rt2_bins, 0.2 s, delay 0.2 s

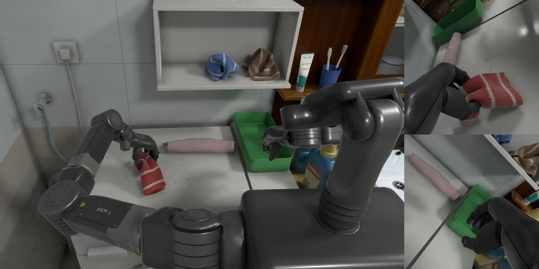R 471 -38 163, 20 4 -98, 96 19 20, 26, tips 15 27 125, 21 67 126, 4 67 125, -12 68 122, -28 70 109. L 510 373 85, -1 -1 -100, -46 89 0, 19, tips 15 -29 124, 21 -63 125, 4 -62 125, -12 -57 122, -28 -59 109. Base. Camera -301 249 786, 81 -7 -58, -6 -100 3

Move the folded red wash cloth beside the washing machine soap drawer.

0 128 128 128 128 128 128 187 128 128 128 128 128 128 128 128 128 128 128 128 128 128 128 123 145 127 127 128 106 209 128 128 128 128 128 128 128 128 128 128 128 128 128 128 128 128 128 128
